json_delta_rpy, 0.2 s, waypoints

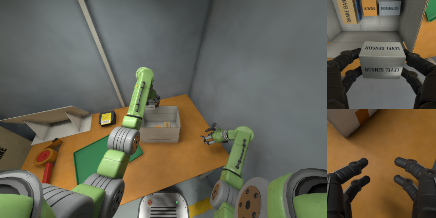R 484 -302 115, 40 41 -82, 71 -71 0, 45, tips 19 -30 146, 18 31 147, -18 31 147, -18 -30 147. L 642 86 279, 22 -1 -98, 4 100 0, 64, tips 18 41 146, 18 -39 146, -18 -39 146, -18 40 146. Base. Head 0 48. Camera 113 -3 813, 67 0 -74, 0 -100 0

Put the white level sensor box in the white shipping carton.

{"right": {"position": {"x": -0.6, "y": 0.2, "z": 0.2}, "thumb": {"thumb_x": 0.2, "thumb_y": 1.0, "thumb_z": 0.3}, "index": {"index_x": 0.0, "index_y": 0.5, "index_z": -0.1}, "middle": {"middle_x": 0.0, "middle_y": 0.1, "middle_z": -0.1}, "ring": {"ring_x": 0.0, "ring_y": -0.7, "ring_z": 0.2}}, "left": {"position": {"x": 0.5, "y": -3.6, "z": -56.6}, "rotation": {"roll": -0.3, "pitch": -0.4, "yaw": 0.7}, "grip": 0.39, "thumb": {"thumb_x": 0.0, "thumb_y": -11.0, "thumb_z": -1.6}, "index": {"index_x": 0.0, "index_y": 16.7, "index_z": -2.7}, "middle": {"middle_x": 0.0, "middle_y": 16.8, "middle_z": -2.9}, "ring": {"ring_x": 0.0, "ring_y": -18.0, "ring_z": -2.7}}, "base": {"forward": 0.4, "left": 0.6, "turn_left": 0.0}, "head": {"pan": -1.0, "tilt": -0.7}}
